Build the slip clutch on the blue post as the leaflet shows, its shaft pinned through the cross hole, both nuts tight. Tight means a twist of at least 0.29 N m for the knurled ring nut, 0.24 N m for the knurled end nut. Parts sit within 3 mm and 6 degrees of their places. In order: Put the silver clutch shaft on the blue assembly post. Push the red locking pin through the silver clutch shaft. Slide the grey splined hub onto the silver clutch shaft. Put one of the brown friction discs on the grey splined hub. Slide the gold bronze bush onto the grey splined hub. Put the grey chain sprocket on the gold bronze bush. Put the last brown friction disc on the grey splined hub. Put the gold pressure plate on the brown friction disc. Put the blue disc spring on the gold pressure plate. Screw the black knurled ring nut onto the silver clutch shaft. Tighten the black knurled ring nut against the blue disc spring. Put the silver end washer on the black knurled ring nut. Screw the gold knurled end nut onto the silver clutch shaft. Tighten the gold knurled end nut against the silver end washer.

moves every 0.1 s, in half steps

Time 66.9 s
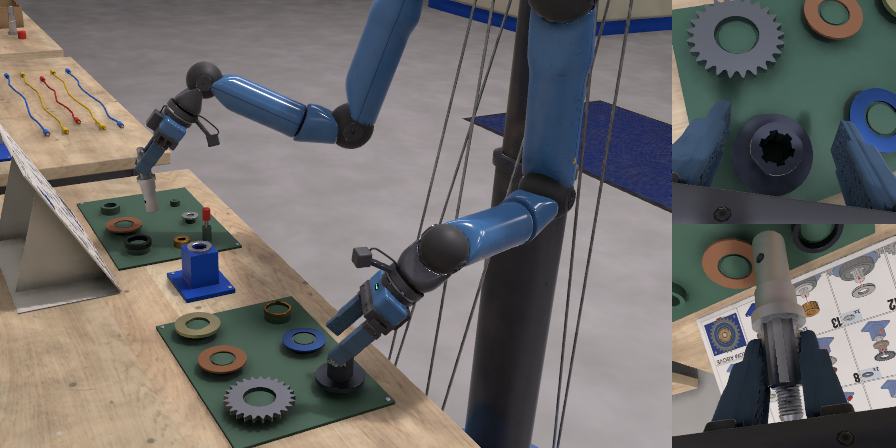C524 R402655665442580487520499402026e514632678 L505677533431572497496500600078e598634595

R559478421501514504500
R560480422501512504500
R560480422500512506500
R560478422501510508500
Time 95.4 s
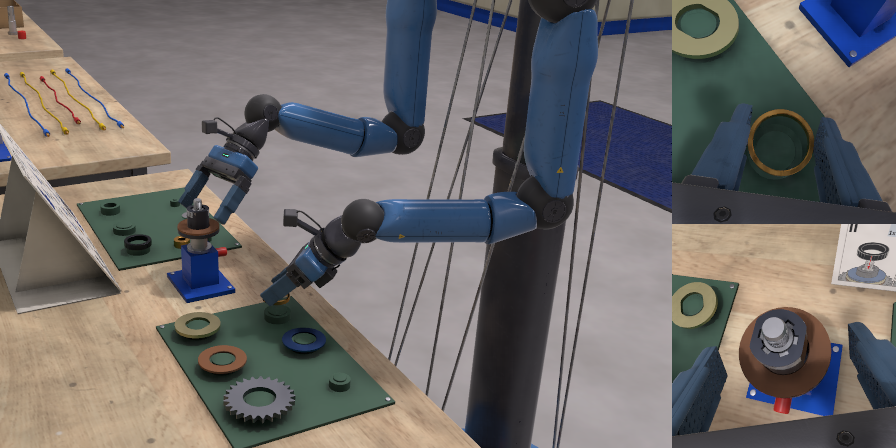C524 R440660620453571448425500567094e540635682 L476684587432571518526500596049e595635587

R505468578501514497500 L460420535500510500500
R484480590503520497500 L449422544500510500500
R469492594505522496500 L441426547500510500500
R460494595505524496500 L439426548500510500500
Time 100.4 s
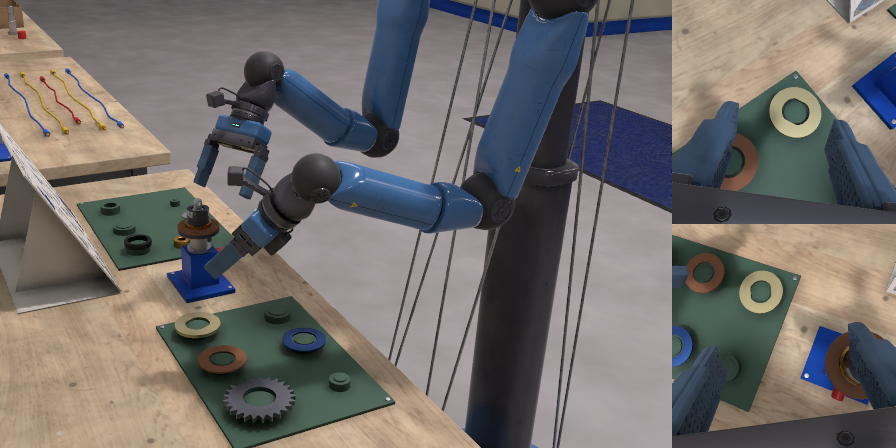C524 R454641601472583451414501551094e525634672 L458655555435573521530500595068e567631577

R537500403501478497500 L522502399500490500500
R539500403504480499500 L523504401500490500500
R538504405504480499500 L523512401500490500500
R538508407504480499466 L521520401500490500460
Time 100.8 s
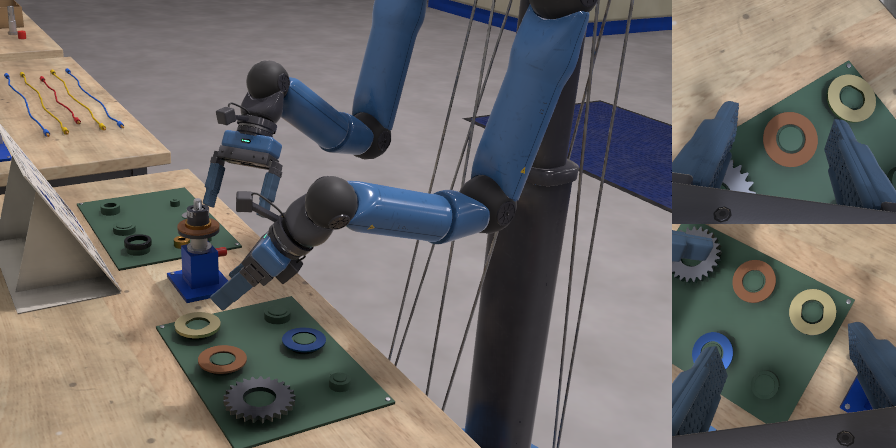C524 R462642579480585450407500537094e520631662 L463657533433572516523499597068e567630570

R537518408504482499500 L521532406500492500460
R535530411503486497500 L520540410498496501460
R532544418503488497500 L520550415498496501500
R530554424502490499500 L520556421501496502460
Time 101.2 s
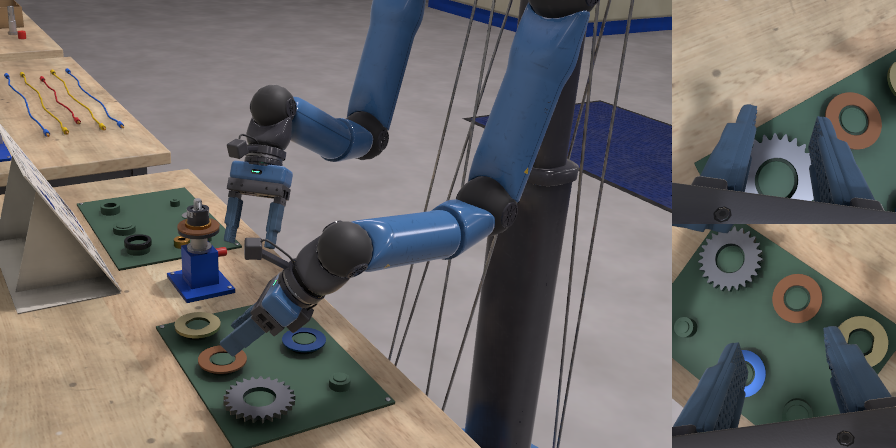C524 R470650560487586451404501527060e518628652 L468667513432572514519499598035e565628562

R528564429503492501500 L518560426499496503460
R524570437504492499500 L516558431499498503472
R523574439504492499500 L515546445
R523576439503494501500 L510532460498498501500
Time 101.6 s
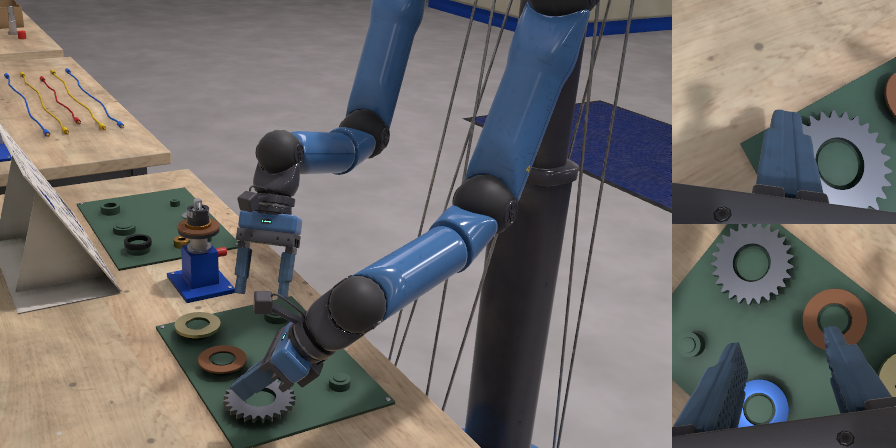C524 R475664547490588453402501521060e518625644 L471677500431571514519499598000e562624553

R522574442503494501500 L504518479
R521568449502496499500
R516554459502496499500
R512538470
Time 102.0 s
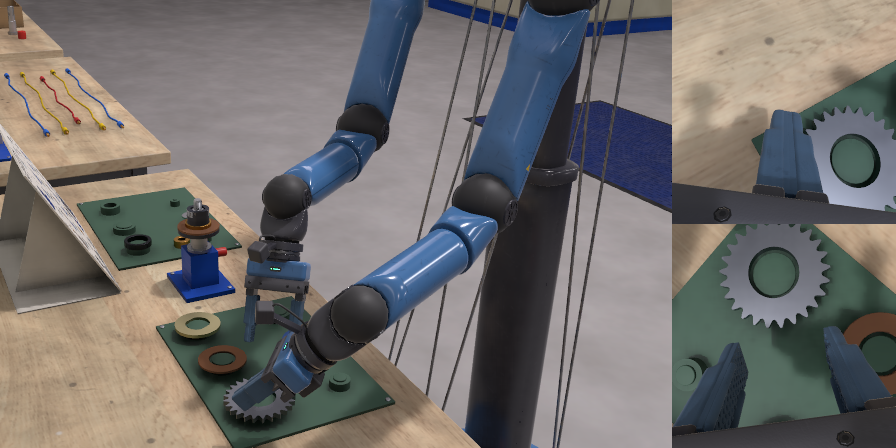C524 R480680534492589456401500517060e517620634 L472680498430571513518500598000e562623551

R505520485
hold
hold
hold
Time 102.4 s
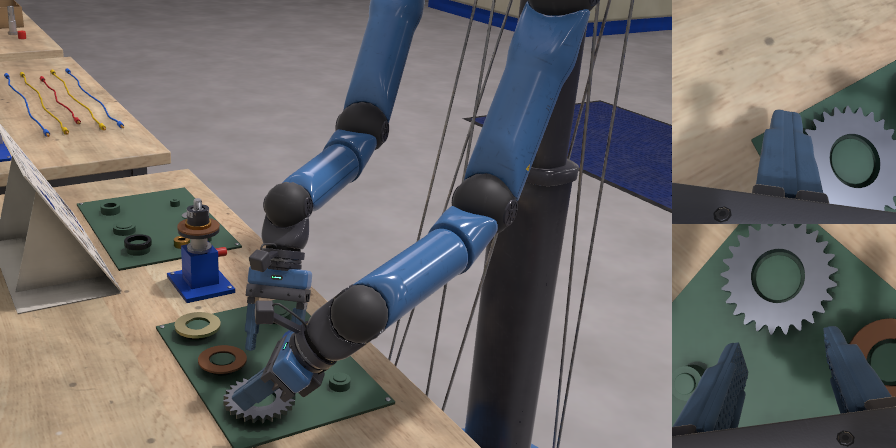C524 R480681533492589455402500517060e516618632 L472680498430571512518500598000e562623552

R500500500
hold
R499508498 L501510502
R497524499 L501526504
R497536499 L500536504502498499500
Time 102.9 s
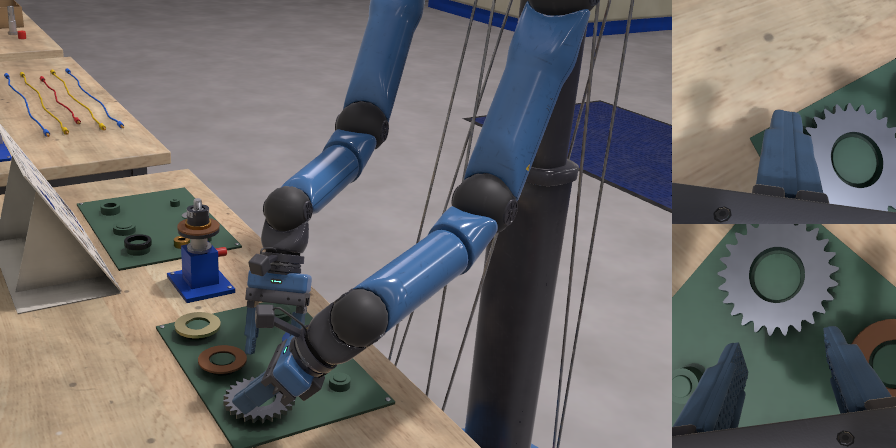C524 R480684533492589455402500517060e516618631 L472683498430571512518500598000e562623551

R499536498 L499536503
R500534500 L501534502500500500500
R500532500 L500532500
R499524496 L501524504
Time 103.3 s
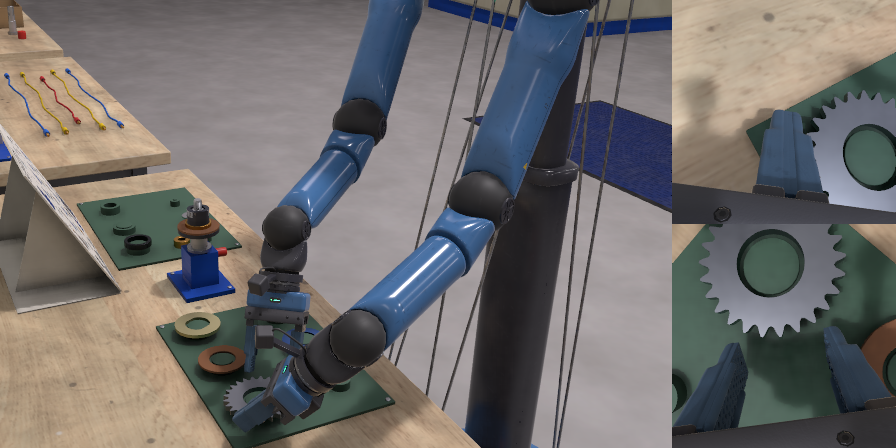C524 R480692532492589455402500517060e515615629 L472691499431571513517499599000e560621549

R499510492 L503508512
R499500486 L504500516
R498498484 L505498517
R497498488 L503500514
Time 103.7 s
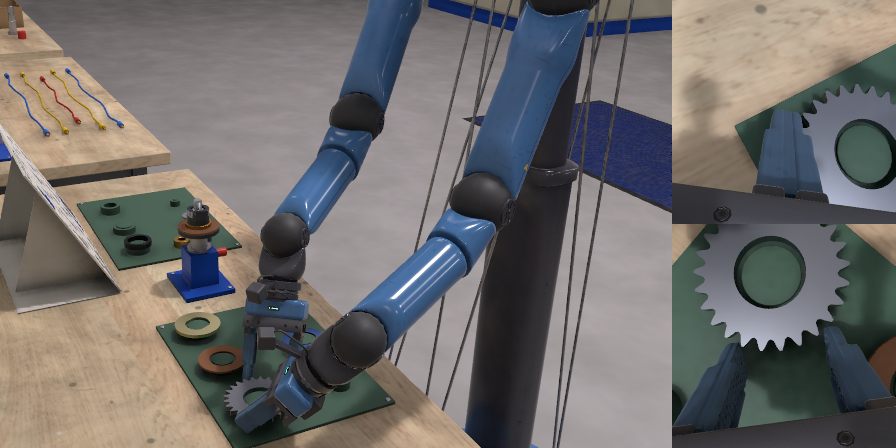C524 R479694530492589456402500517060e513612624 L472692501430571512517500599000e561623552

hold
hold
R499474492 L502482510
R499452492 L501462513
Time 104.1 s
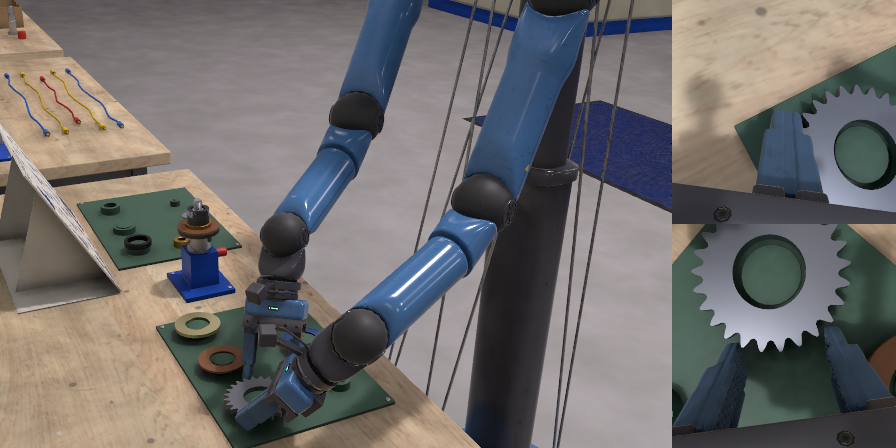C524 R480693530493590456402500517060e513612625 L472691501430571511516501599000e562624553

R498440494 L500452515
R494438502496498501500 L498450522
R490442519496500501500 L491454538
R485450534 L485460553502504499500
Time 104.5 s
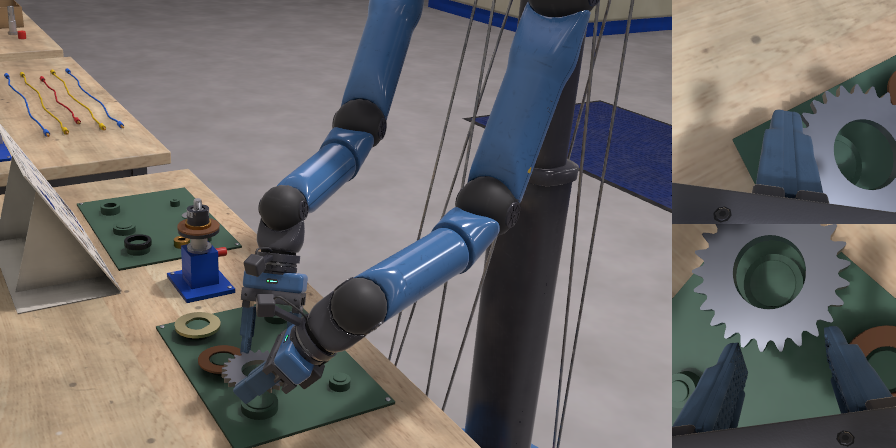C524 R478681533492590457402500518060e515617631 L471679504430571511516501599000e564626557

R479456549496502501500 L478466569502506499500
R474458560496502501500 L472466580504508500500
R475462566496504500500 L472468586504508500500
R475462566496504500500 L472466586
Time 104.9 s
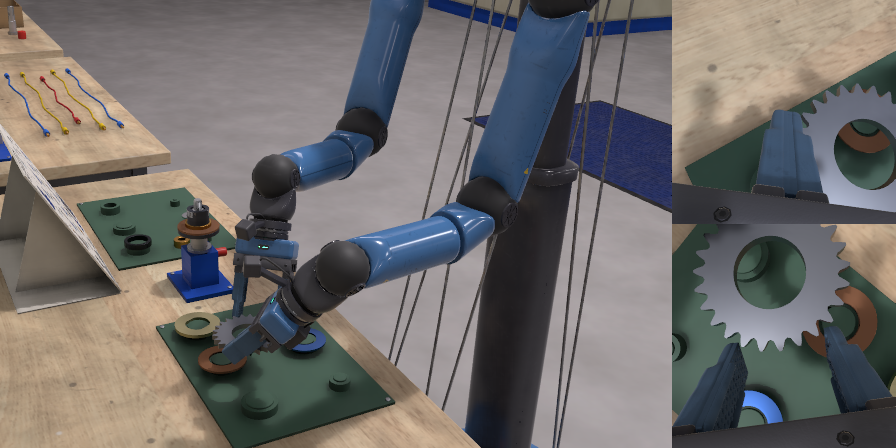C524 R473673547491590457402500521060e517624643 L465672518431571513519501598000e566628564

R475460566496504501500 L472466586504508500500
R475460566496504501500 L472466586504510500500
R475462566496506501500 L472468586504510499500
R475462566496506501500 L470468587502508499500
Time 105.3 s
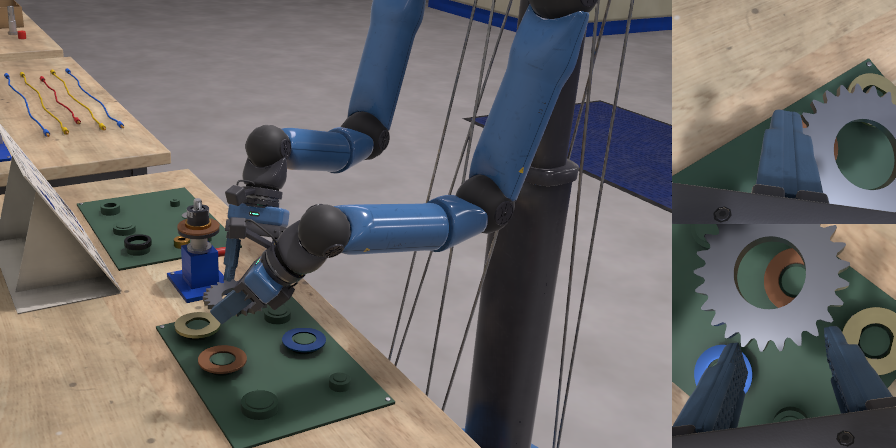C524 R468666563489590457403500525060e519629653 L459664535431571516523501597000e565630570

R475462566498506501500 L470468587503510501500
R475462566498506501500 L473466588504510500500
R475462566496506501500 L473464588504510499500
R475462566496508501500 L471466589504512499500
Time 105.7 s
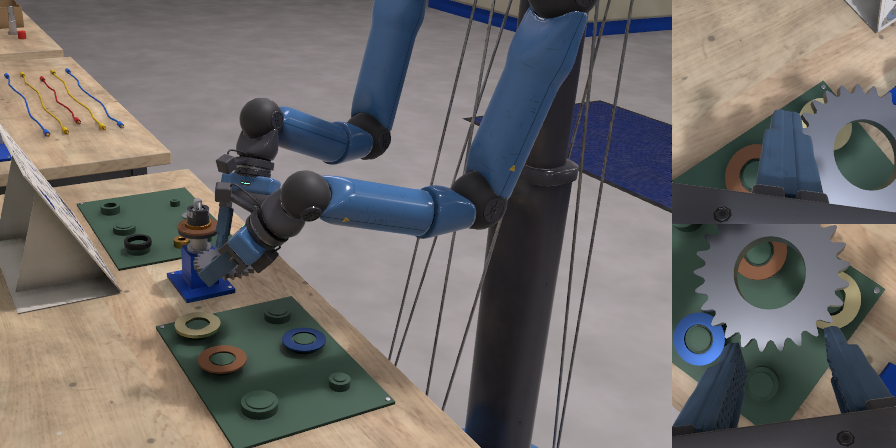C524 R463658579487590458404500530061e520631661 L452657552432571519528501596000e563630574

R475462566496508501500 L471466589504512500500
R474462564496508501500 L470466587504512500500
R477462565496510501500 L471466589504514499500
R477464565496510501500 L471466589504514499500
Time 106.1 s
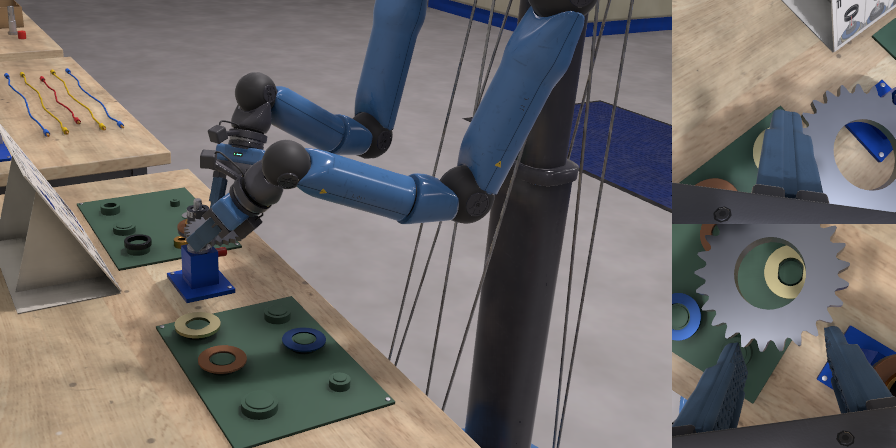C524 R458652593484590459407500535061e522633667 L445651566433571523534501594000e558628577

R475468566496510501500 L471470589504514499500
R475474566498510501500 L472476591504516499500
R477482565499512503500 L474484590502516499500
R476488563497512503500 L473490588503516501500
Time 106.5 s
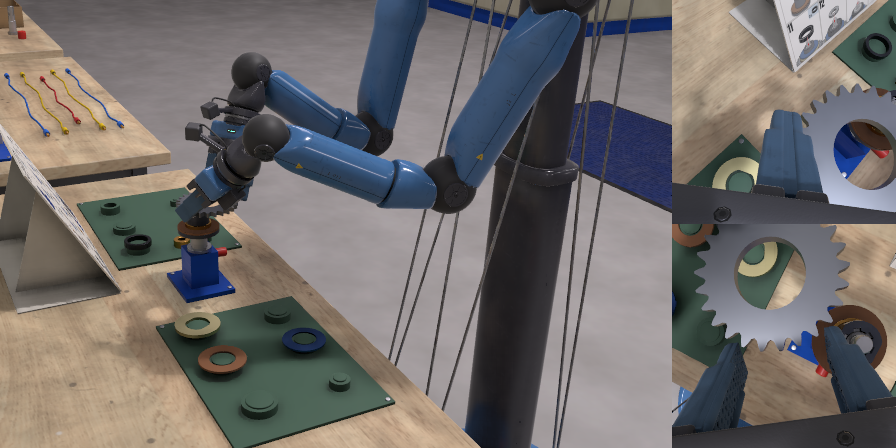C524 R453646610481590460410500543061e523633671 L438645584436571529542501591000e551625580

R476492563496512501500 L473496588504516499500
R477494561496512501500 L474498586504516499500
R480502553497512503500 L479504577504514499500
R484510541499510503500 L483512565504512499500
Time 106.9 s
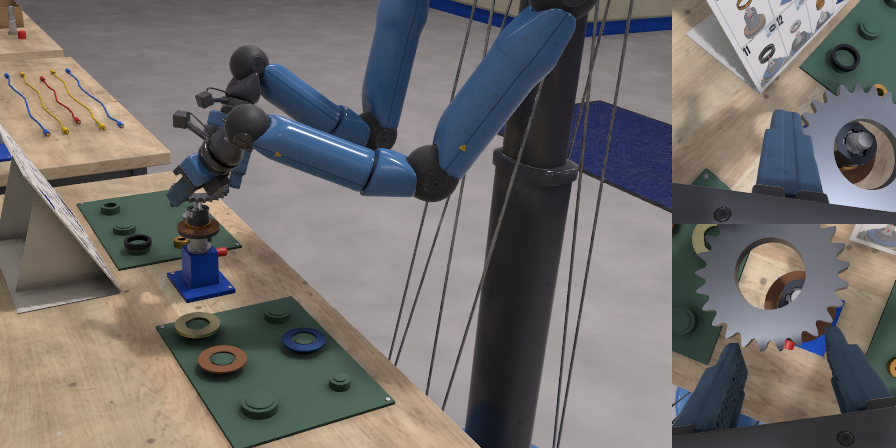C524 R448646624478590462414501552061e525634675 L431645600439571535551501586000e544622584

R489524522 L493526542
R495538504 L503540523504506499500
R498542494497500503500 L507546512
R497540493 L506546510
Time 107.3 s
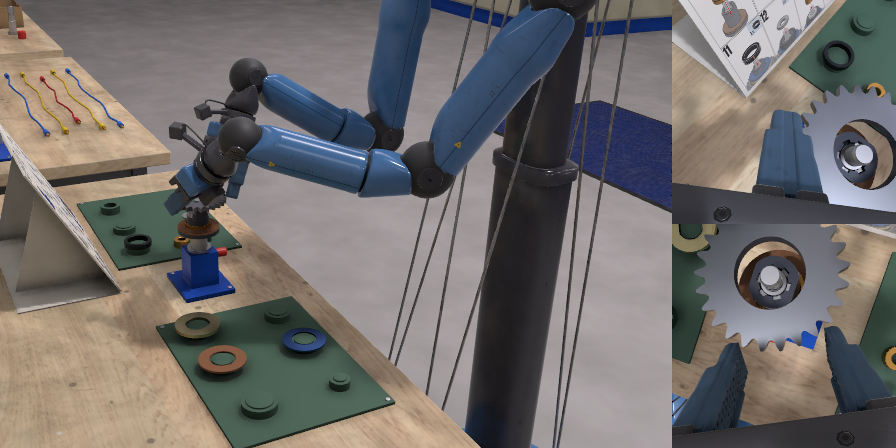C524 R447654630476590463416501555061e529634677 L429653606440571538554501584000e543622586

R498540494 L506546510502502499500
R498534494 L506540510
R498518494 L506522510
R498504494 L506506510
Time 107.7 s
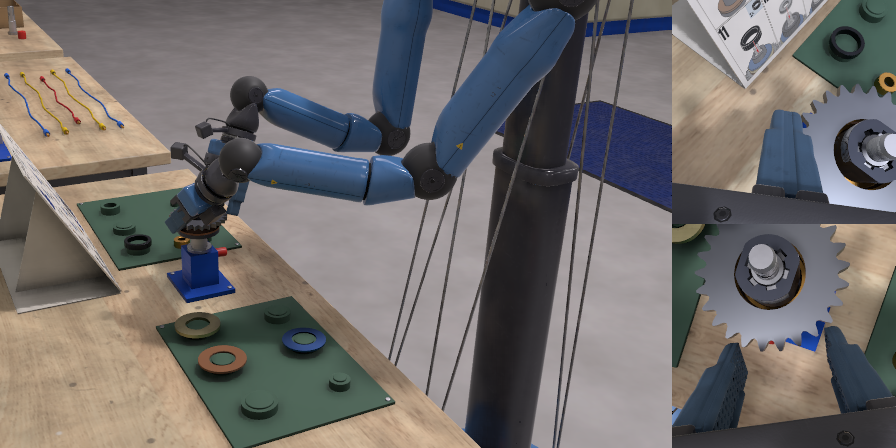C524 R447662630476590463417501555061e532635678 L429661606440571538554501584000e544622586

hold
R497494493
hold
R497498493 L506504509
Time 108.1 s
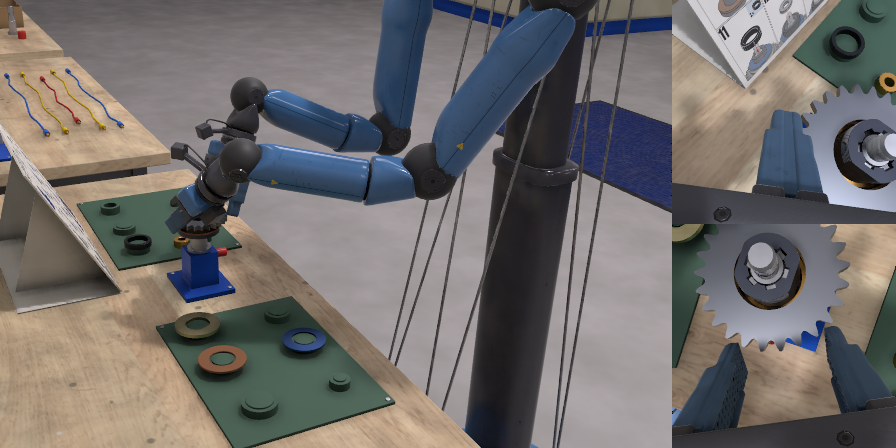C524 R447663630476590463417500555061e532635678 L429661606440571537554501584000e544622586

R497502493 L506508509
R497506493 L507512508
R497508493 L508514510
R497504493 L506510510
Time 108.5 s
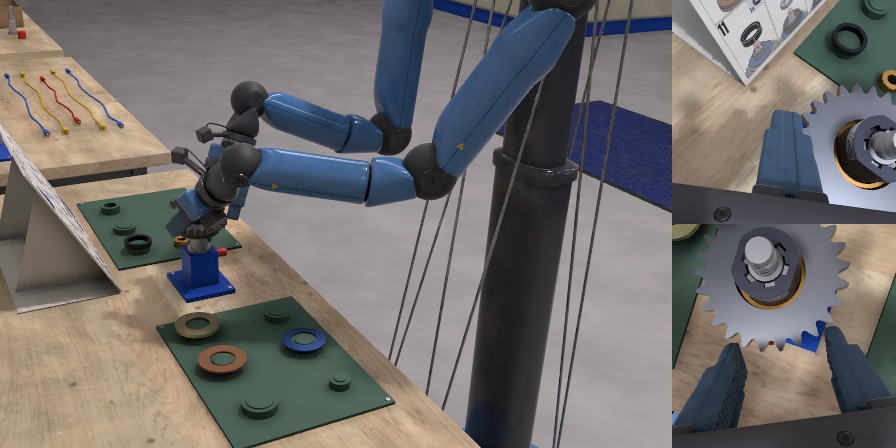C524 R447665629476590463416500555061e533635679 L429663606440571537554501584000e544622586

hold
hold
R498494494 L506500509
R503494503 L501500502
R509494512 L494498491
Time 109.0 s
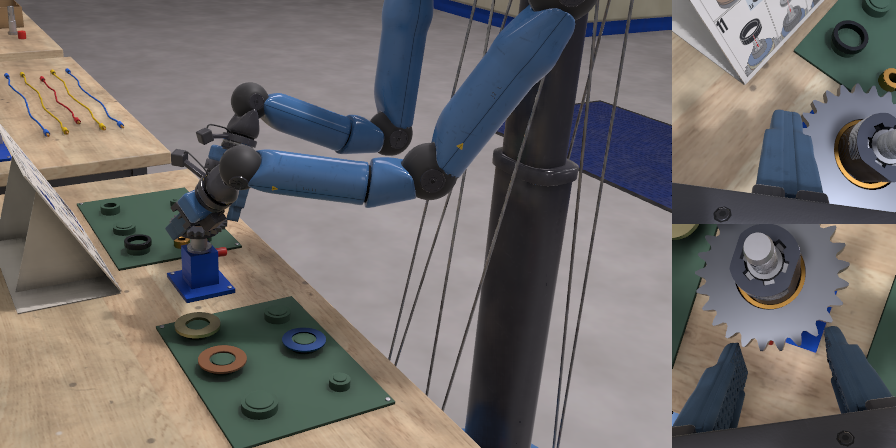C524 R447665630476589463416500555060e533635679 L429664606441571538554501584000e544622586

R514488518 L490492485
R514478520 L489486483
R506458521 L489468478
R493444525498504501500 L491454473500498500540
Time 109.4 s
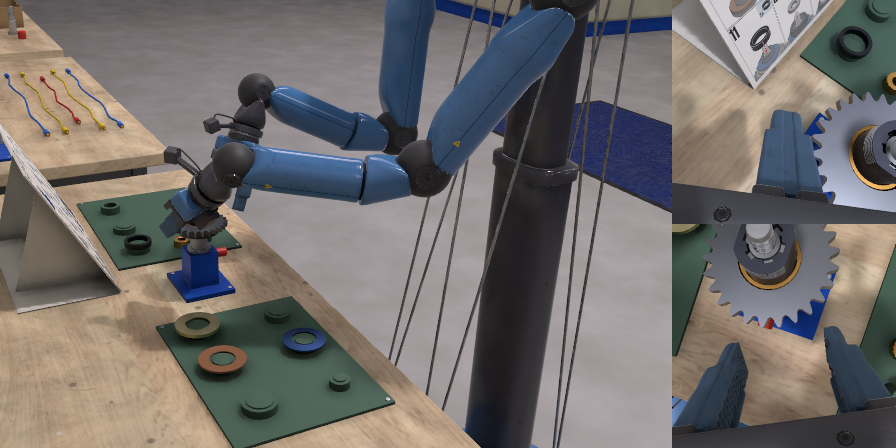C524 R449660634475589462416500555060e535635680 L426660602441571539555500584000e541620584

R455456529497514503500 L507470454500492500540
R416478531494524507500 L528496431500484500540
R396492531493530509500 L539520420500478500540
R393498530492532512500 L544532420500476500540
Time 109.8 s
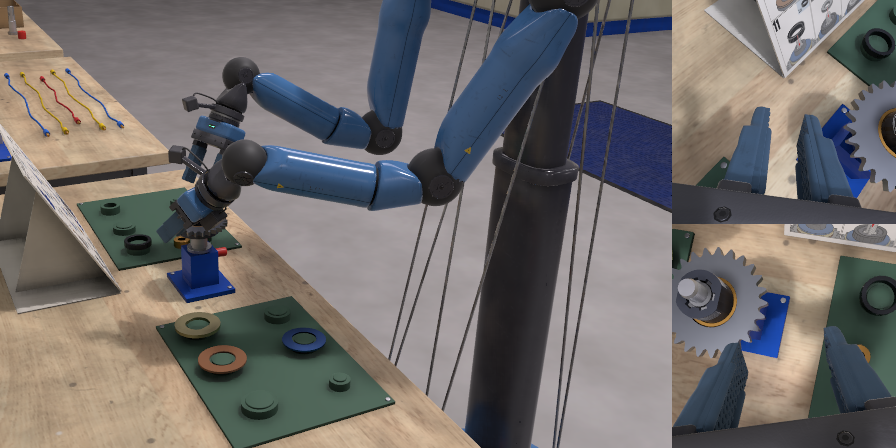C524 R434653641465586463426499567060e526634678 L431658588437571532545500589031e547624581

R396508531492530512500 L546538421501476502540
R402522528492526512530 L546538421501474502540
R413544524490524513500 L546538421500474500534
R426566521490520513500 L546538421500474500500
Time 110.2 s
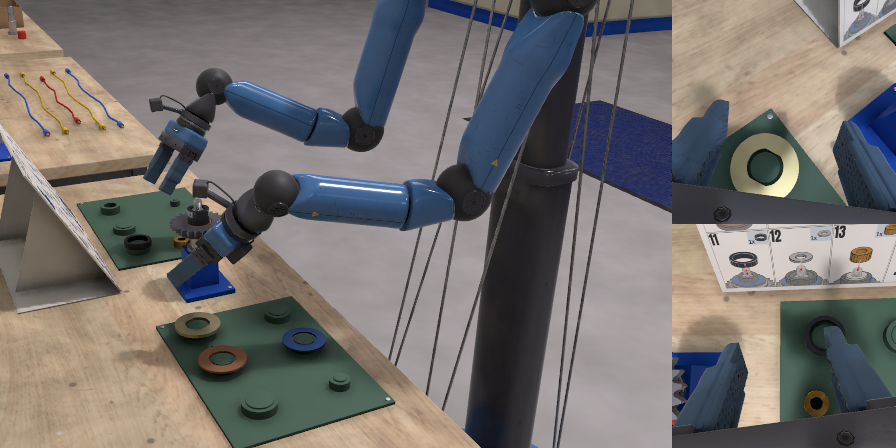C524 R414657646452581465440499580060e517633677 L440666573432570521529500596081e559629579

R442580517493518514500 L545538419501474502500
R454582514494516511500 L545538419499474503500
R468570511493512509500 L545536424499474503500
R477550507495508509500 L541534430501476502500
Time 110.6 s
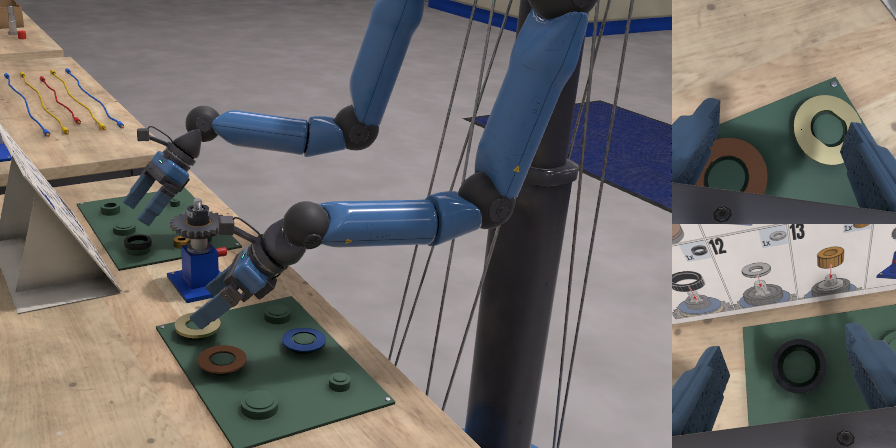C524 R401675650441574467451500587090e515632678 L452675553428569506507500600094e569632578

R489528504 L534526444500480500500
L524518458498486501500
L513510478498492501500
hold
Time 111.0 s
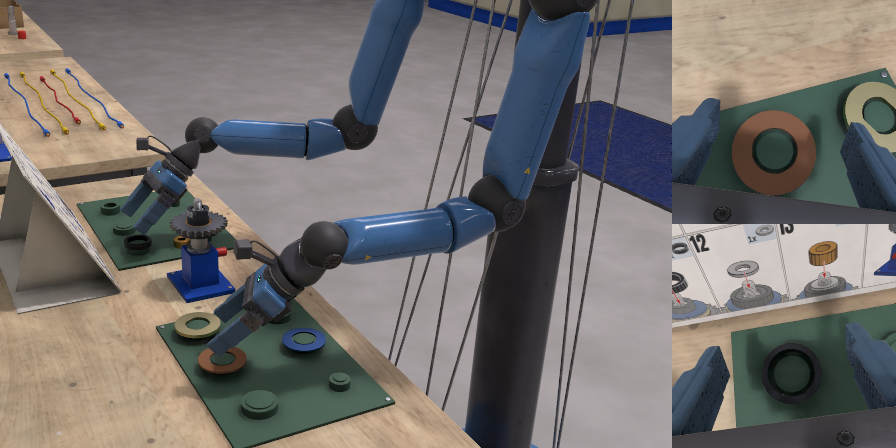C524 R399679650439572467453500588090e514632678 L457680543427569497496500600094e572633578

hold
hold
hold
L500516500
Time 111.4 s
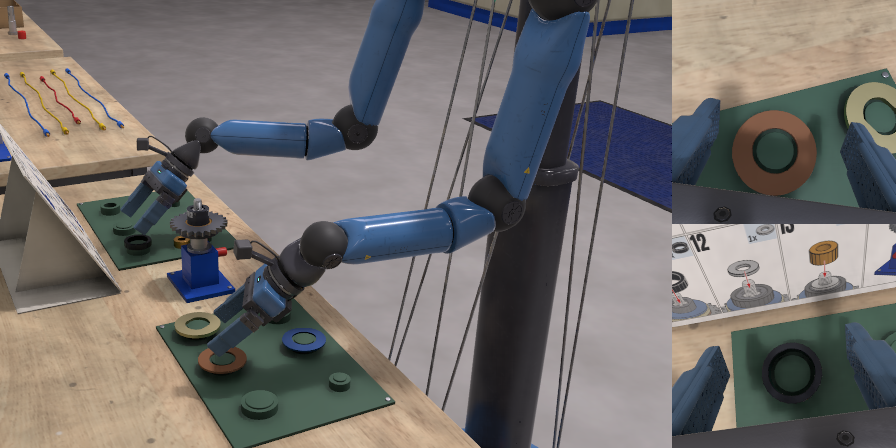C524 R399679650439572467453500588090e514632678 L457680543427569497496500600094e572633578

L500532500
L500534500
L500528500
L502526499
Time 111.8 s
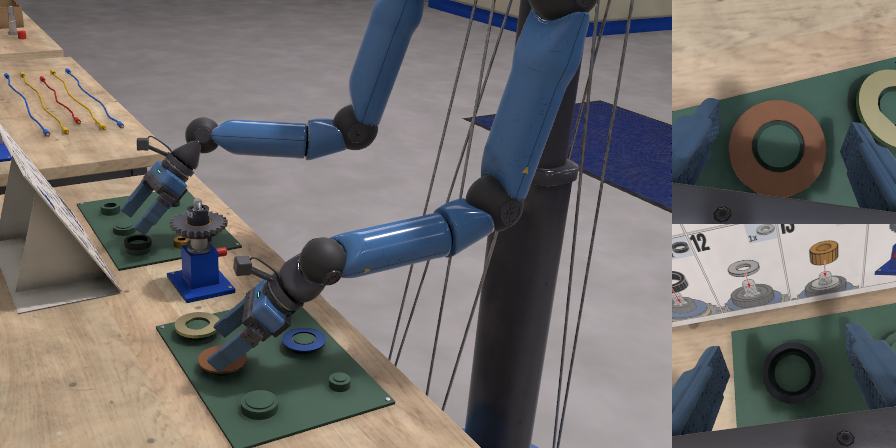C524 R399679650439572467453500588090e514632678 L457687543427569497496500600094e571632578

L502522499
L501514502
hold
L500500500
L500500500500500500460
L500500500500500500460
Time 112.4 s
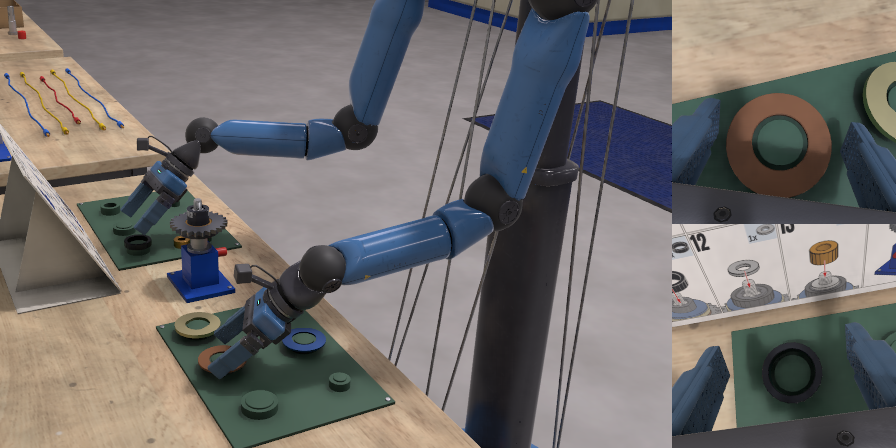C524 R399679650439572467453500588090e514632678 L457690544427569497496500600094e571632578

L500498500500500500460
hold
L502500499
L502500499500500500460
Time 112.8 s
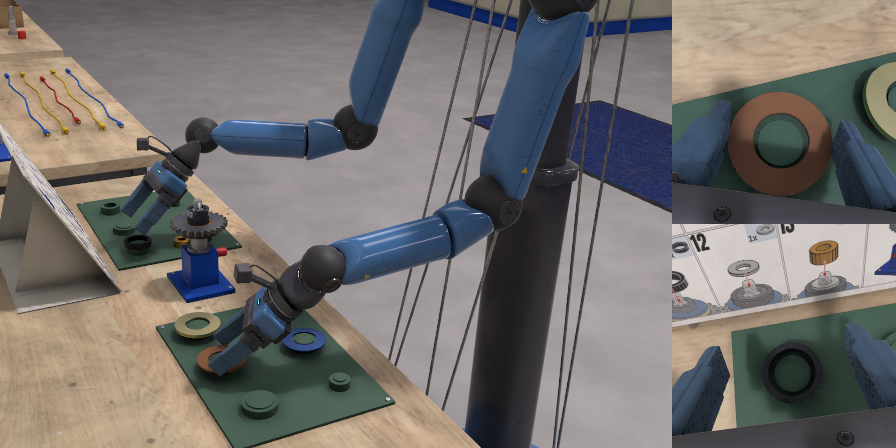C524 R399679650439572467453500588090e514632678 L457690543427568497496500600077e571632578

L500500500500500500490
L500500500500500500490
L500500500500500500490
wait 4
L501474502
L499446509
L492434533500506500500
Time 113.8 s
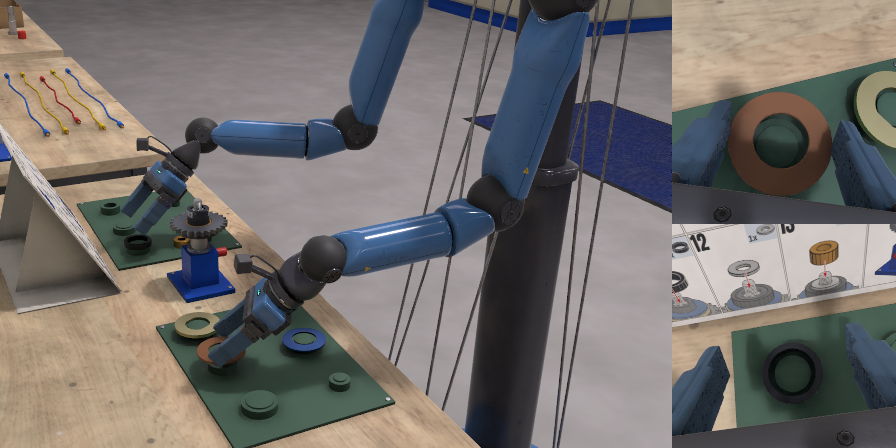C524 R399679650439572467453500588090e514632678 L457684544427569497496500600077e572633578

L483436561500514500500
L477438578500518500500
L478442584500518500500
L478444586500518500500
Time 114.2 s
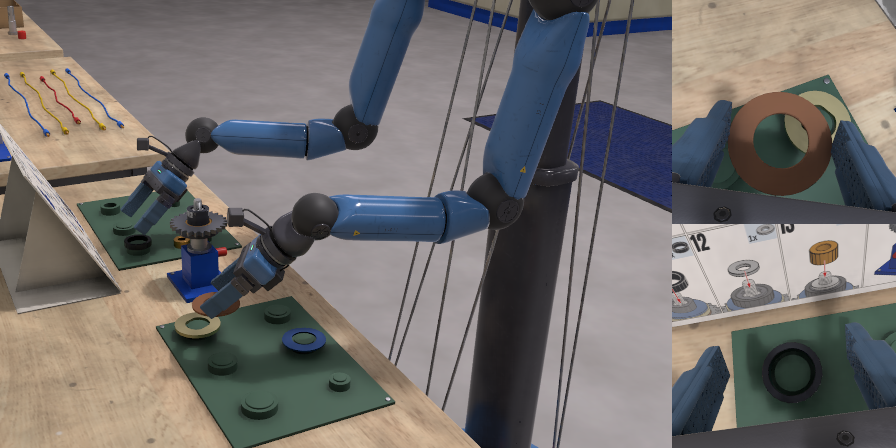C524 R399679650439572467453500588090e514632678 L454672558427569504506500600077e572633581

L478444584502520499500
L478444584503520501500
L478444586501518502500
L478444586500518500500
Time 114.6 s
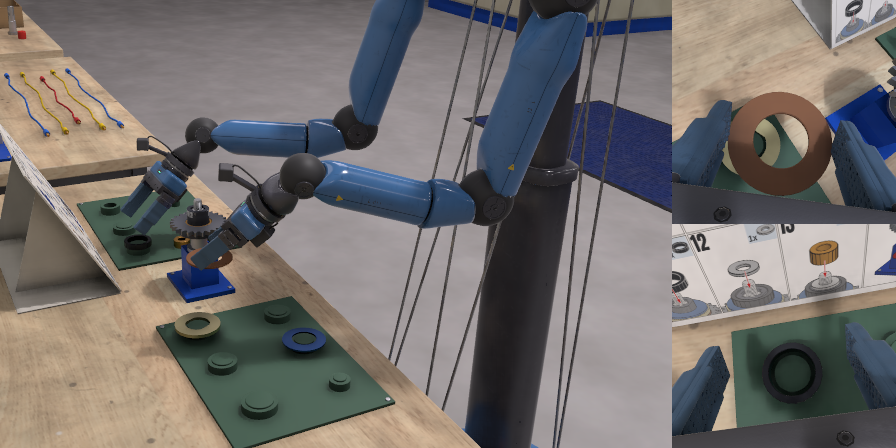C524 R399679650439572467453500588090e514632678 L449660577429568515520500598077e567632583

L478444586500518500500
L476448587500518500500
L475456589502518499500
L475470594502518499500
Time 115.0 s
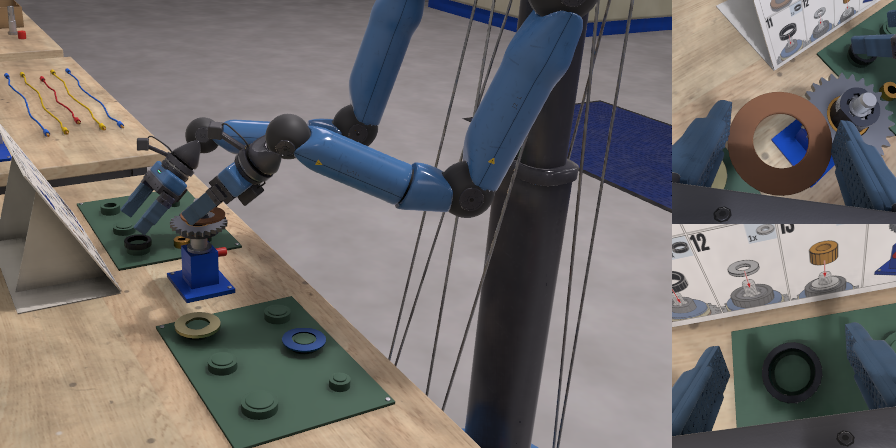C524 R399679650439572467453500588090e514632678 L443647599432569525535500594077e559629586

L478486595500518500500
L480500585501516502500
L484512569501512502500
L493526535
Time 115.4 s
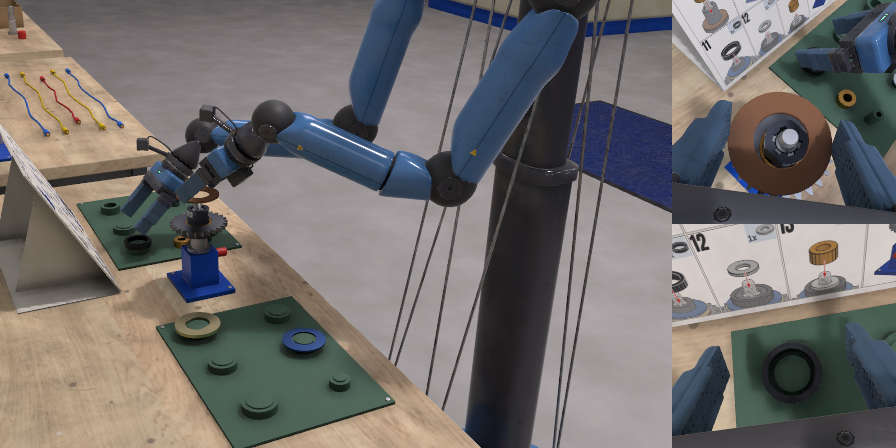C524 R399679650439572467453500588090e514632678 L438647617435568533545500589077e553627590

L499536509500502500500
L502524499
L501508497
hold
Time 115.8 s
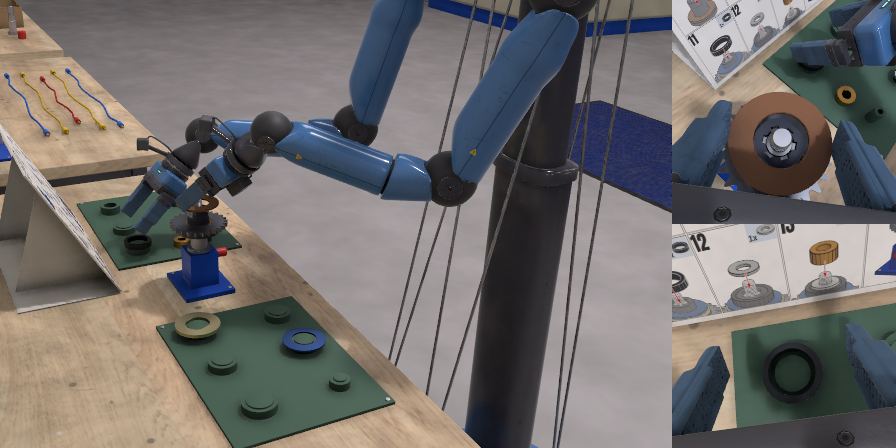C524 R399679650439572467453500588090e514632678 L438652619435568534546500589077e554627591

hold
L500506500
L500514500
L502518499
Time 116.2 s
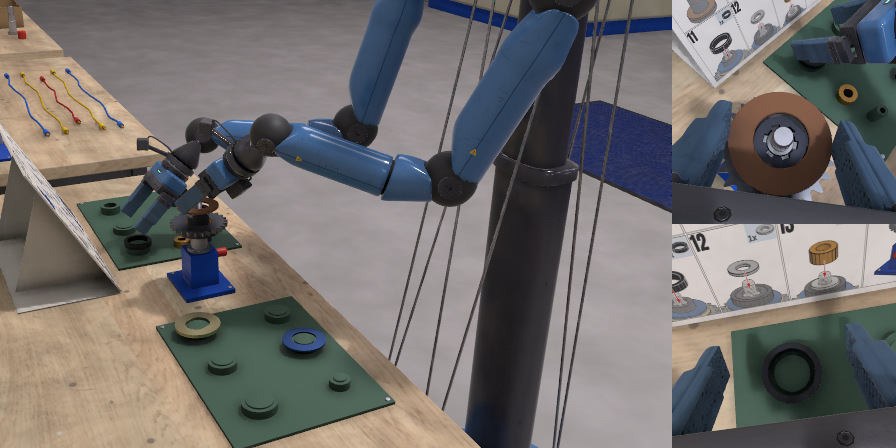C524 R399679650439572467453500588090e514632678 L437653619435569534546500589077e554627591

L502520499
L500526500
L500530500
L500520500
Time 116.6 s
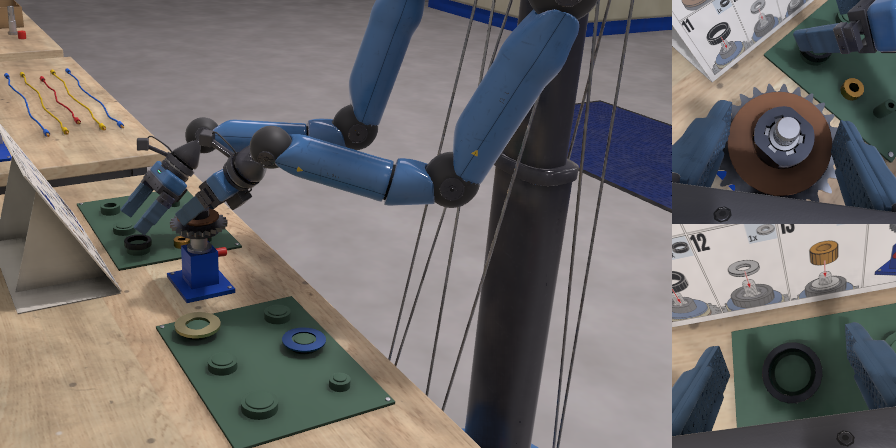C524 R399679650439572467453500588090e514632678 L438659619435569534546500589077e555627590

L500506500500500500517
hold
hold
hold
